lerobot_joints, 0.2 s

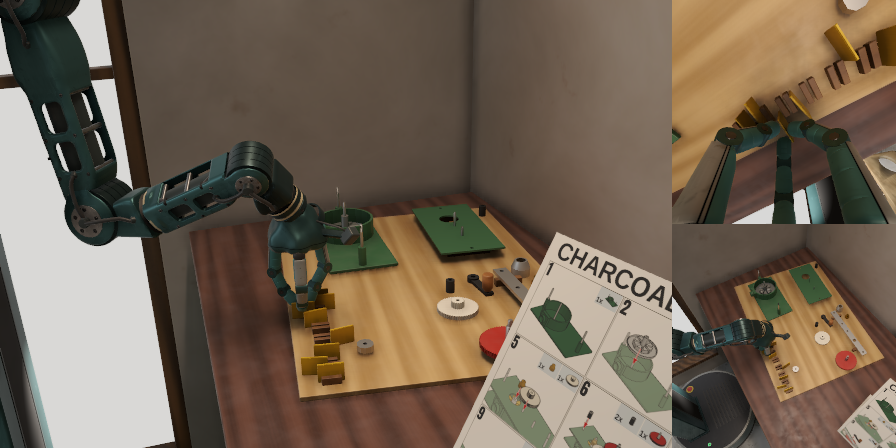R joints 28 2 112 29 -86 136, 407 -115 43, -1 0 -100, -93 -37 1, 12, tips 0 -15 152, 12 7 153, -12 7 153. Torso joints 757. Base. Camera 241 -1107 562, 21 91 -37, 97 -25 -5
{"j1.pos": 28.1, "j2.pos": 1.6, "j3.pos": 112.2, "j4.pos": 29.2, "j5.pos": -86.3, "j6.pos": 135.7, "grip.pos": 8, "thumb_x.pos": 0.0, "thumb_y.pos": -14.6, "thumb_z.pos": 152.4, "index_x.pos": 12.2, "index_y.pos": 7.1, "index_z.pos": 152.5, "middle_x.pos": -12.0, "middle_y.pos": 6.9, "middle_z.pos": 152.7, "t1.pos": 756.6, "forward.pos": 0.0, "left.pos": 0.0, "turn_left.pos": 0.0}

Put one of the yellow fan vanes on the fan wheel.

{"j1.pos": 28.1, "j2.pos": 1.5, "j3.pos": 112.0, "j4.pos": 29.2, "j5.pos": -85.9, "j6.pos": 135.5, "grip.pos": 8, "thumb_x.pos": 0.0, "thumb_y.pos": -14.2, "thumb_z.pos": 152.6, "index_x.pos": 12.7, "index_y.pos": 7.6, "index_z.pos": 153.0, "middle_x.pos": -12.6, "middle_y.pos": 7.6, "middle_z.pos": 153.2, "t1.pos": 756.6, "forward.pos": -0.1, "left.pos": 0.0, "turn_left.pos": 0.0}
